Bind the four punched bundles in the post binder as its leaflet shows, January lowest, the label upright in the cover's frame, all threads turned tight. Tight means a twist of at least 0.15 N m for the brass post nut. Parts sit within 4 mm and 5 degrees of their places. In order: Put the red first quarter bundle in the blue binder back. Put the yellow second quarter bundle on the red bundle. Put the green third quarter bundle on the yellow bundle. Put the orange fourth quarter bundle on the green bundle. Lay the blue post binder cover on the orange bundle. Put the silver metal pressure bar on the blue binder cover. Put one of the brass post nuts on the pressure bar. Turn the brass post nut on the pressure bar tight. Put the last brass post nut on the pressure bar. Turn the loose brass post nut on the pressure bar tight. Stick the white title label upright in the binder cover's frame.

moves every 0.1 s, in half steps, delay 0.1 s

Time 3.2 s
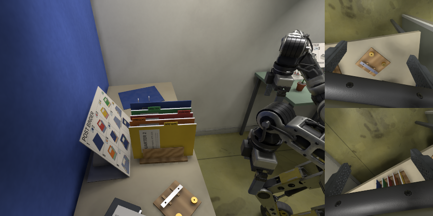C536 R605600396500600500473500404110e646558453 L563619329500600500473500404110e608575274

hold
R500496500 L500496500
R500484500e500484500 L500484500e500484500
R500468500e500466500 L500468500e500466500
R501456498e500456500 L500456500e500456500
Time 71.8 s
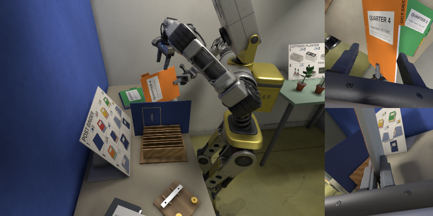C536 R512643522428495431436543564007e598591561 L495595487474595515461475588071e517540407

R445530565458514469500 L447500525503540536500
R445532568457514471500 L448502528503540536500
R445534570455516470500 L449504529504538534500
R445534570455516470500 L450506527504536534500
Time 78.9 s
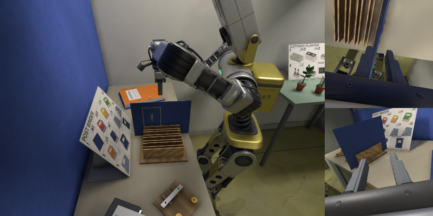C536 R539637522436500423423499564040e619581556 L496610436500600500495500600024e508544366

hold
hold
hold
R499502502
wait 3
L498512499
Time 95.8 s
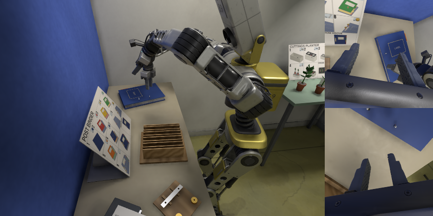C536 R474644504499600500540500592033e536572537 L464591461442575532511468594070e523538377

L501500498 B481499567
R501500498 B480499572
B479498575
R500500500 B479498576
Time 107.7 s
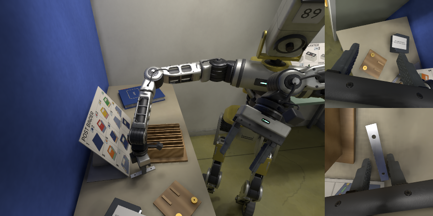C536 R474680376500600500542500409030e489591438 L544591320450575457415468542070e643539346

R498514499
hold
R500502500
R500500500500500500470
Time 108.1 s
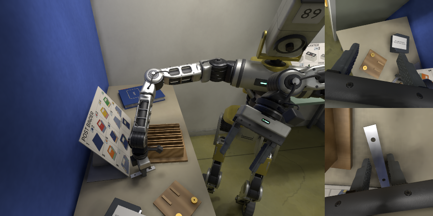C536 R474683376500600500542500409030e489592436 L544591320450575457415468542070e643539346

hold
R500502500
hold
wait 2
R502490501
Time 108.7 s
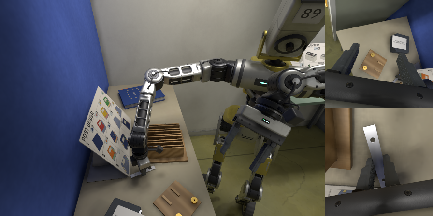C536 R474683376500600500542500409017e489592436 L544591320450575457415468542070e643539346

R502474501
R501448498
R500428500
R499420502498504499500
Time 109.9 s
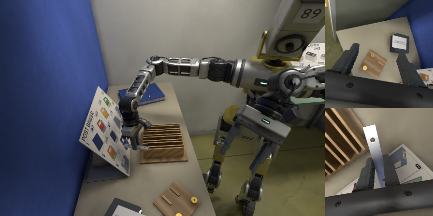C536 R466654391506598483461487409017e490586463 L544591320450575457415468542070e643539346

R470518598490588481500
R472522602494582483500e540512580 Le498500499
R477526606496576482500
R481526607498570483500
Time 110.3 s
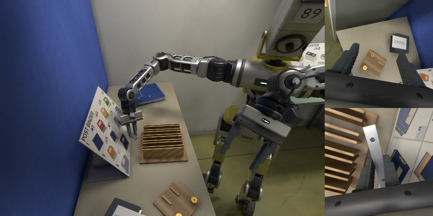C536 R459659416506596472409493459017e500589486 L544591320450575457415468542070e643539346

R485528611500566484500
R490524611503562486500e546508553
R494522612505560487500e546506549
R501520613506558490500
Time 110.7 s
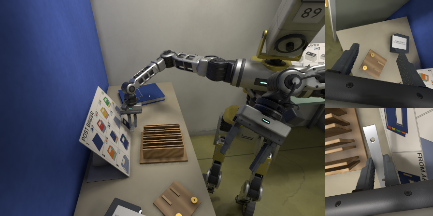C536 R457665440502596472400504506017e510590498 L544591320450575457415468542070e643538346

R504518615508556491500
R508512615510554490500
R513508615513554489500
R516502615514554492500e541486530
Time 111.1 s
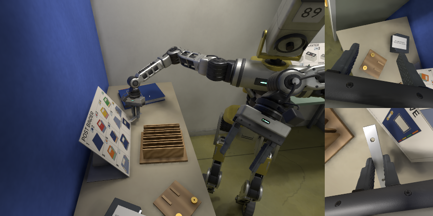C536 R458668466499598478413510548017e520587506 L544591320450575457415468542070e642538346

R519500617514552492500e542488528
R522496616516550493500e540482523
R524492612516550493500e531480518
R526490609517550494500
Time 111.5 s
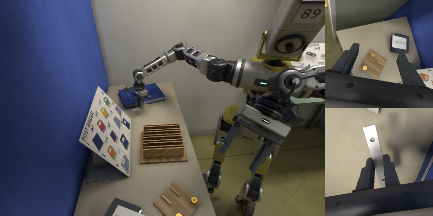C536 R463667491498599490439507579017e529584511 L544591320450575457415468542070e643539346

R526490600517546494500
R519492575514534496500
R512494548508522498500
R506496522
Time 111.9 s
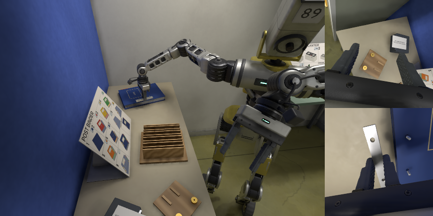C536 R467665508500600500462500593017e532580513 L544591320450575457415468542070e643539346

R502498505
R498500499500500500500
hold
R499500502
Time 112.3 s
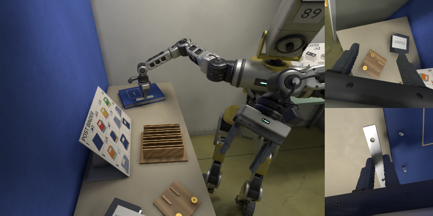C536 R467665509500600500463500593017e532579513 L544591320450575457415468542070e643539346

R497502517
R493504533
R490504547
R489506551500502500500
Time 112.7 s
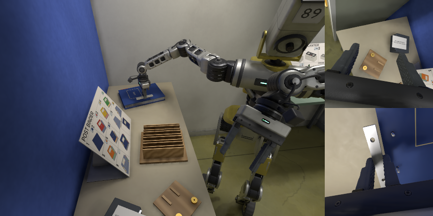C536 R466665516500600500463500593017e532581513 L544591320450575457415468542070e643539346

R493508537
R496508519
R498508508
R499510502
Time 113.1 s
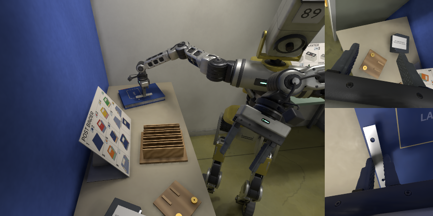C536 R465667521500600500464500593017e530584512 L544591320450575457415468542070e643539346

R500510500
R500510500
R500514500
R500518500
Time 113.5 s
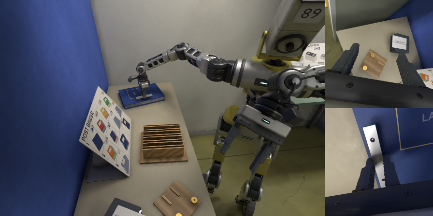C536 R465670521500600500464500593017e530585512 L544591320450575457415468542070e643539346

R500520500
R500520500
R500512500
hold
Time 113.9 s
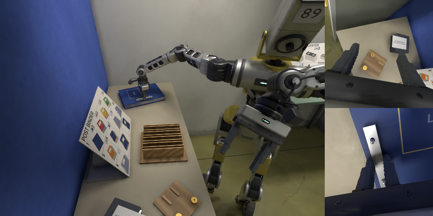C536 R465674521500600500464500593017e529588512 L544591320450575457415468542070e643539346

hold
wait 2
R500500500500500500519
hold
hold
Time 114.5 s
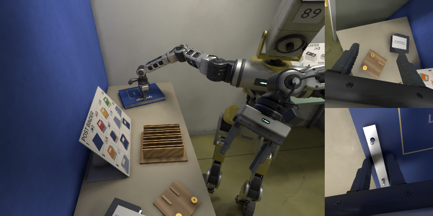C536 R465674521500600500464500593036e529588512 L544591320450575457415468542070e643539346

hold
R500496500
R500486500
R500474496500494500500
R498460487498484499500
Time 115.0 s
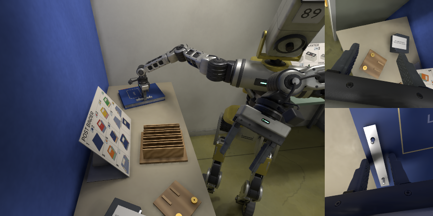C536 R465672521500600500463500593036e530586512 L544591320450575457415468542070e643539346

R493458468498466499500
R486466444498440499500
R482476418497420498500
R477486402494412499500
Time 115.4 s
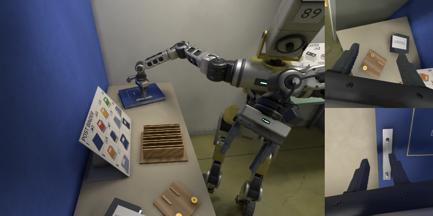C536 R463664514501600499440501580036e530582512 L544591320450575457415468542070e643539346

R478492393496414500500
R478496389496416500500e463510479
R479498387495418502500
R482500386496422502500
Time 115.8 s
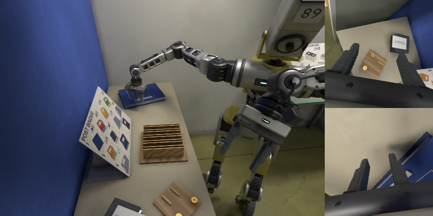C536 R458662488503600497402503519036e521583507 L544591320450575457415468542070e643539346

R484502385496424502500
R487502385496426502500
R489502386495426504500
R491502387497428505500
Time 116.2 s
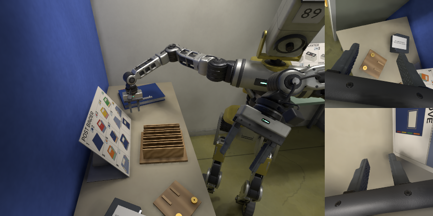C536 R455662466503600496405502468036e513584501 L544591320450575457415468542070e643539346

R494502384497428505500e453510453
R497504383498430503500e456512443
R500504385500430504500e457510439
R504504387499430506500
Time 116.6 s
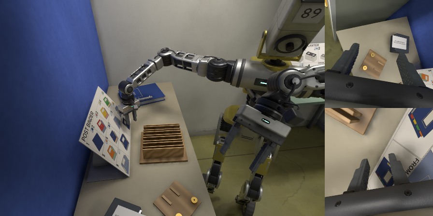C536 R454663437502600496442498419036e500586486 L544591320450575457415468542070e643539346

R508502388499430506500
R514504386499430506500
R520504387499430506500
R526504388500428504500
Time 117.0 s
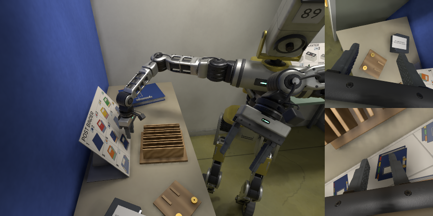C536 R456664412500600496492496400036e493587471 L544591320450575457415468542070e643539346

R536504392502428505500
R543504396502430505500
R552504401501430503500e487500426
R564504407501430503500e492498429
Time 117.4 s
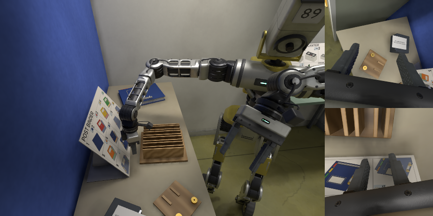C536 R463665391498600496539497408036e489588458 L544591320450575457415468542070e643539346

R572502414501430503500e495500431
R578504420502430501500
R581504422503432499500
R587504427503434499500
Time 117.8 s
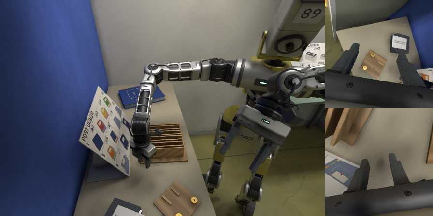C536 R481666370499600497585499447036e489589438 L544591320450575457415468542070e643539346

R591504432502434501500
R595502434502434501500e516504426
R597502438502436501500e521498422
R598502441502438501500
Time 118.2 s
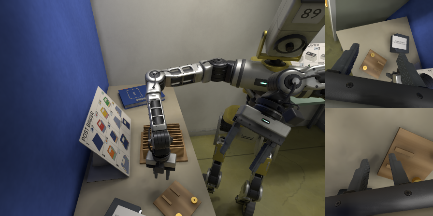C536 R502666355500600499600500495036e492590421 L544591320450575456415468542070e642539346

R598502445500440500500
R596502448501442498500
R579502457500452500500
R553500470500468500500
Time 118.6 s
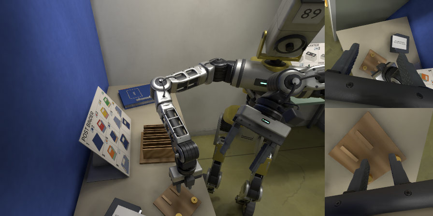C536 R521667344500600500594500535036e497591410 L544591320450575457415468542070e643539346

R529500484500482500500
hold
R501500498
hold
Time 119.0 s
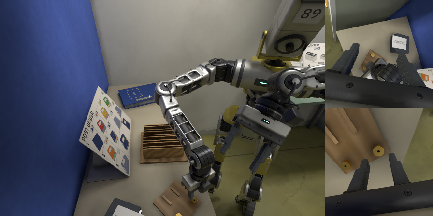C536 R528667340500600500587500550036e501592404 L544591320450575457415468542070e643539346

hold
R500512500e502498497
R500526500
R498542499
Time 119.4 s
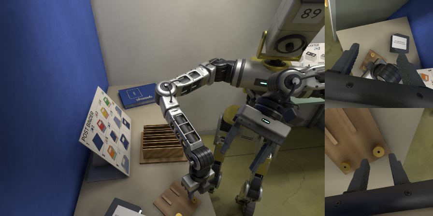C536 R529670340500600500587500550036e502592403 L544591320450575457415468542070e643539346

R497554501
R499552502
R500540500
R501526498
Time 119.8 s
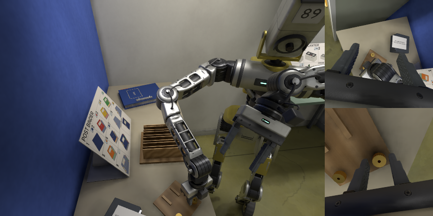C536 R528679340500600500587500550036e503597402 L544591320450575457415468542070e643539346

R500516500
R500508500
hold
hold
R499508502500500500464
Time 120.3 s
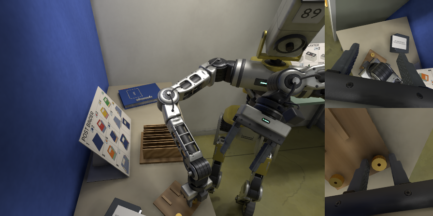C536 R528681340500600500587500550036e504599402 L544591320450575457415468542070e643539346

R499510502
hold
hold
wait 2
R499500502
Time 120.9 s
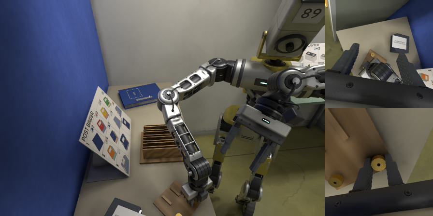C536 R528681340500600500587500550023e504599402 L544591320450575457415468542070e643539346

R496488502
R489464507501494498500
R479444518499488497500e477464524
R460438535499480497500
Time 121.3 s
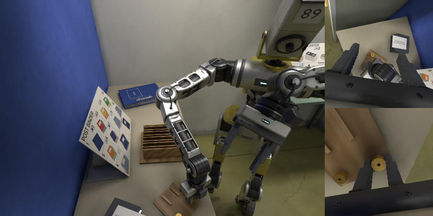C536 R526675342501600499584499554023e501595405 L544591320450575457415468542070e643539346

R441442552498474495500
R427450564499472493500
R420458572501472494500
R420464577500474496500
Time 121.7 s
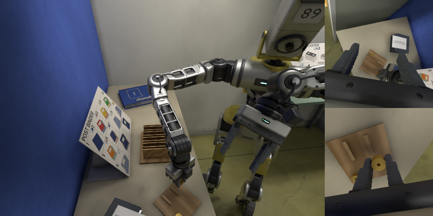C536 R511663355505600499572497570023e492589423 L544591320450575457415468542070e643539346

R421470579498476496500
R421474584498478496500
R423478587499480497500e492486592
R426482591499482497500
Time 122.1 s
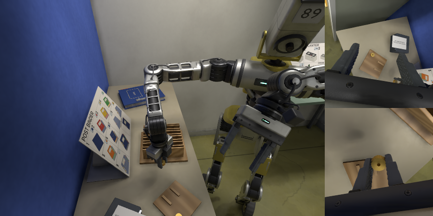C536 R493657373508600499559496581023e488587444 L544591320450575457415468542070e643539346

R429484593498484496500
R431488597497486498500
R435492599498486499500
R442496603498486499500
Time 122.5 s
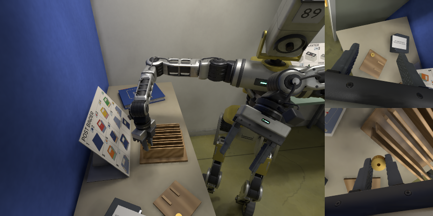C536 R480655392510599498550497586023e490586460 L544591320450575457415468542070e643539346

R447500606498488499500
R450504609497490501500
R454506610497492501500
R462508612498492499500e538504563
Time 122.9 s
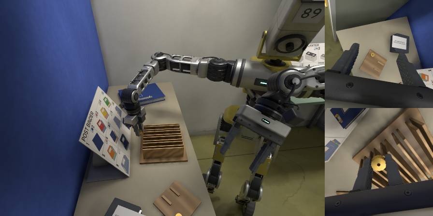C536 R467655419511599496542499591023e497586481 L544591320450575457415468542070e643539346

R468510613500492500500e540506559
R472512615499494502500e543506559
R477514618499496502500
R483514619501496503500
